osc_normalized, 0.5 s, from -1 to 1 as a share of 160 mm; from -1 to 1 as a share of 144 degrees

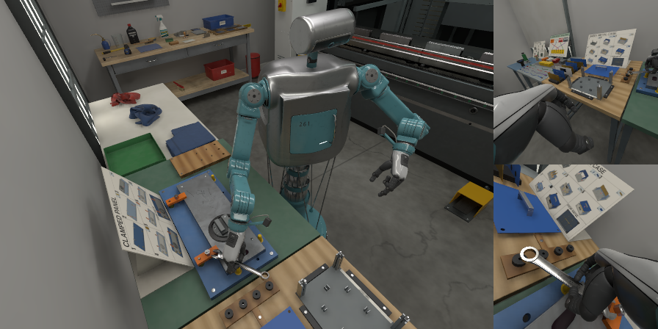R 538 -414 34, 5 7 -100, 72 -69 -1, 4, tips 16 33 107, 19 59 108, 6 45 63. L 441 114 173, -10 -49 -87, -98 19 1, 37, tips 15 -11 124, 15 -82 126, 6 -44 74. Base. Camera 962 -417 828, -75 11 -65, 20 98 -7

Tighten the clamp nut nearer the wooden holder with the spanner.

[-0.036, -0.076, 0.001, 0.001, -0.002, 0.002, 1.00, 0.000, 0.000, 0.000, 0.000, 0.000, 0.000, 0.000, 0.000, 0.000, 0.000, 0.000, 0.000, 0.000, 0.000, 0.000, 0.22, 0.000, 0.000, 0.000, 0.000, 0.000, 0.000, 0.000, 0.000, 0.000, 0.000, 0.000, 0.000]
